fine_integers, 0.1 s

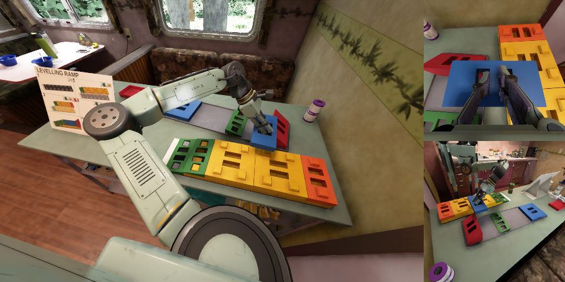R 675 -94 146, -5 -66 -75, -100 7 0, 17. Base. Head 14 50. Camera 231 19 542, 62 15 -77, 24 -97 0
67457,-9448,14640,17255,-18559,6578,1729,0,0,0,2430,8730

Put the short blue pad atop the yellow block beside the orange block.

63133,-12786,14740,17436,-18428,6646,48,-8,23,1,2421,8731
